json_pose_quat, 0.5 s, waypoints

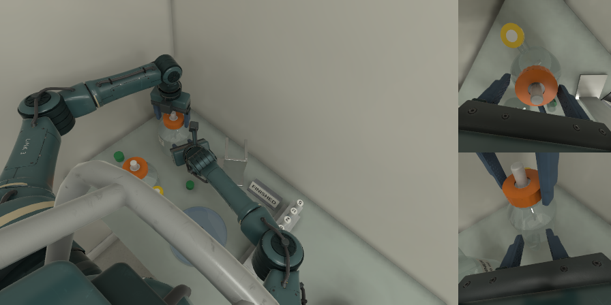R 497 311 117, 36 67 -65, 88 -47 0, 43. L 534 385 157, 1 0 -100, 35 -94 0, 88. Base. Camera 134 -33 846, 50 24 -83, 58 -81 12
{"right": {"position": [0.497, 0.311, 0.117], "rotation": [0.217, -0.778, -0.468, -0.360], "gripper": 0.043}, "left": {"position": [0.534, 0.385, 0.157], "rotation": [0.002, 0.984, 0.177, 0.002], "gripper": 0.088}, "base": [0.000, 0.000, 0.000]}

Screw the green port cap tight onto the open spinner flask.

{"right": {"position": [0.483, 0.269, 0.148], "rotation": [0.204, -0.789, -0.469, -0.340]}, "left": {"position": [0.539, 0.375, 0.206], "rotation": [0.004, 0.984, 0.177, 0.033]}}
